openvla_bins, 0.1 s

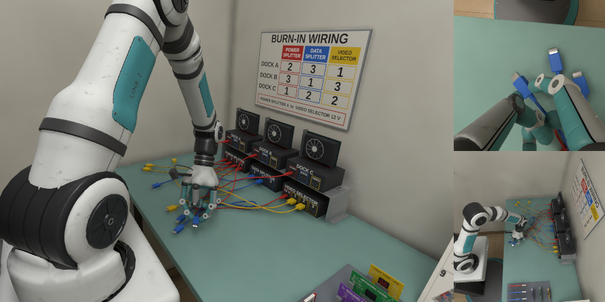R -90 190 754, -14 99 -6, 16 8 98, 39, tips 0 28 100, 10 -3 145, 16 22 108, -16 22 108, -18 0 147. Base. Camera 1305, 6 -93 -36

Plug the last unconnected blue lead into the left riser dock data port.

133 124 119 128 115 122 62 128 128 128 128 128 128 128 128 128 128 128 128 128 128 128 128 128 128
